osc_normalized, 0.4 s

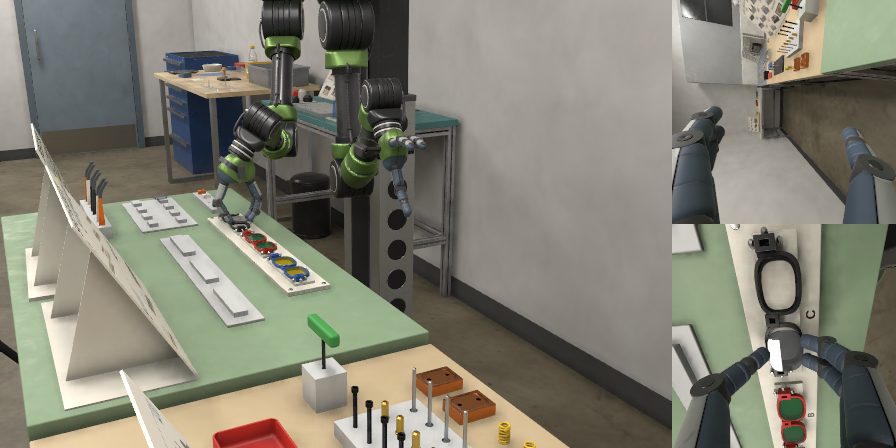R 388 255 924, 0 0 -100, -100 -2 0, 32, tips 0 -24 145, 12 25 147, -12 25 146. L 163 691 1086, 17 94 -31, -5 -31 -95, 126, tips 0 75 145, 12 -74 147, -12 -74 147. Base. Camera 862 1908 1429, -39 -87 -30, -91 41 -2

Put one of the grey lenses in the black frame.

[0.005, 0.001, -0.019, -0.010, 0.003, 0.007, 0.46, 0.000, -0.068, 0.014, 0.000, 0.064, 0.012, 0.000, 0.058, 0.013, 0.000, 0.000, 0.000, 0.000, 0.000, 0.000, -1.00, 0.000, 0.000, 0.000, 0.000, 0.000, 0.000, 0.000, 0.000, 0.000, 0.000, 0.000, 0.000]
